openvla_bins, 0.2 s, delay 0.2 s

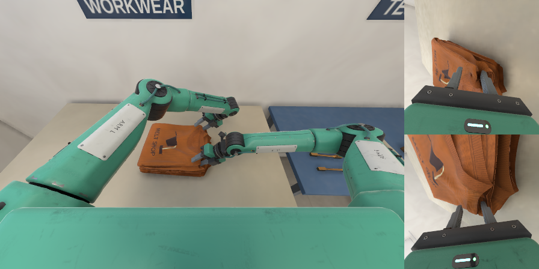R -19 127 635, -70 44 57, 72 42 56, 45. L -12 -44 762, -70 43 56, 71 42 56, 45. Base. Head 0 53. Camera 676, 0 -60 -80

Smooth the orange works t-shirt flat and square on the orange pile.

128 128 128 128 128 128 105 128 128 128 128 128 128 105 128 128 128 128 128
